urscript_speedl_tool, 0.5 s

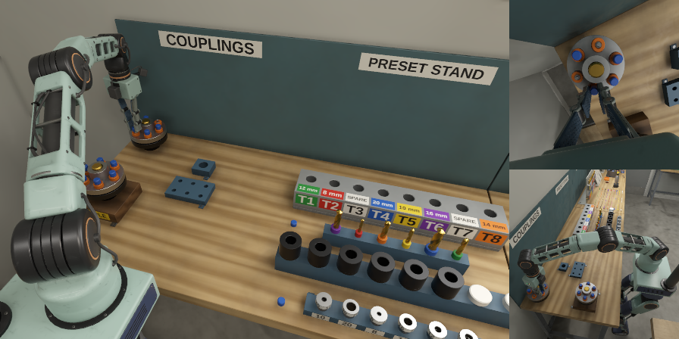R -422 683 1023, 0 100 0, 91 0 -42, 17. Base. Camera 797, 0 66 75, 100 1 0

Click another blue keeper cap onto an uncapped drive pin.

speedl(in_tool([0.000, 0.000, 0.012, 0.00, 0.00, 0.00]), a=5)
rq_move(255)
set_base([0.000, 0.000, 0.000])
